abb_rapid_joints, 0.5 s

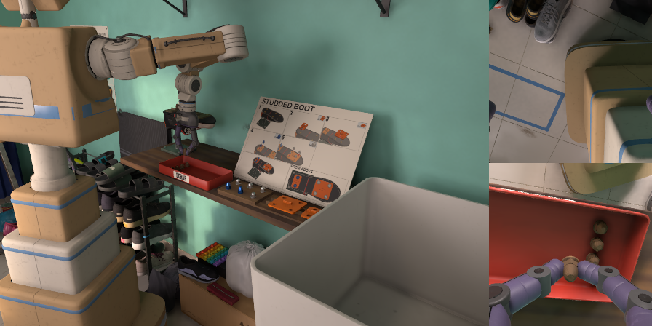R joints 112 65 -124 135 -67 -3 85, 264 -336 841, 0 10 -99, 31 94 10, 8, tips 0 -13 145, 0 12 146. L joints 3 16 -35 120 34 -115 94, 272 218 727, 0 0 -100, 0 -100 0, 126, tips 0 75 146, 0 -74 147. Torso joints 460. Base. Camera -911 -860 1269, 91 24 -35, 25 -97 0
T_ROB_R: MoveAbsJ [111.8,64.7,-124.4,135.1,-66.9,-3.3,84.8], vmax, fine, tool0;
T_ROB_R: g_MoveTo 7.6;
T_ROB_R: Set_thumb [0.0,-12.5,145.3];
T_ROB_R: Set_index [0.0,11.7,145.7];
T_ROB_L: MoveAbsJ [2.7,16.2,-34.8,119.7,34.3,-114.9,94.0], vmax, fine, tool0;
T_ROB_L: g_MoveTo 126.1;
T_ROB_L: Set_thumb [0.0,74.6,146.0];
T_ROB_L: Set_index [0.0,-74.1,146.5];
Set_torso [460.3];
Set_base [0.0,0.0,0.0];

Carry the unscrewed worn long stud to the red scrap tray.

T_ROB_R: MoveAbsJ [104.2,64.1,-122.2,134.3,-67.5,-9.0,91.6], vmax, fine, tool0;
T_ROB_R: g_MoveTo 0.0;
T_ROB_R: Set_thumb [0.0,4.6,136.9];
T_ROB_R: Set_index [0.0,-14.2,132.2];
T_ROB_L: MoveAbsJ [2.9,16.3,-35.0,120.0,34.2,-115.3,94.3], vmax, fine, tool0;
Set_torso [458.7];
